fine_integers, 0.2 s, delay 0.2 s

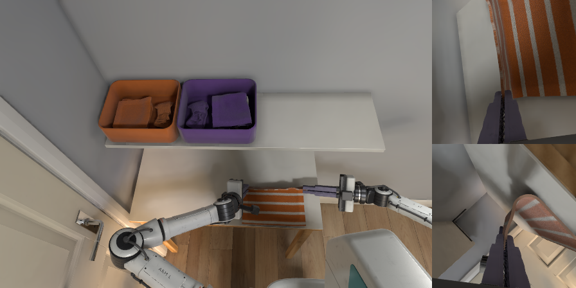R 499 -24 852, 13 98 -16, -79 1 -61, 3. L 500 206 848, 60 -24 -76, -79 0 -62, 3. Base. Camera 61 202 1923, 51 11 -86, 6 -99 -8
49896,-2375,85200,-15345,8743,5579,317,49967,20639,84767,-18238,19929,-8948,329,0,0,0

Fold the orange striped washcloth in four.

46552,-2396,82853,-15350,8717,5597,487,46707,20684,82413,-18234,19930,-8947,517,10,1,-1
